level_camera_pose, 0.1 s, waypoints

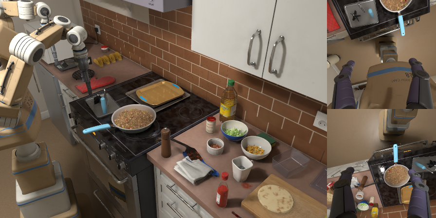R -369 622 1136, 0 100 0, -41 0 91, 126, tips 0 -74 146, 0 74 147. L -576 571 1358, 0 100 0, 41 0 -91, 126, tips 0 75 146, 0 -74 147. Base. Camera 1946, -2 56 83, 100 3 0
R408656534500600500459500591126t500500500i500500500 L356643589500600500541500409126t500500500i500500500 B500500500

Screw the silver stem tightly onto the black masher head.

L357645591500600500545500411111t500488500i500512500
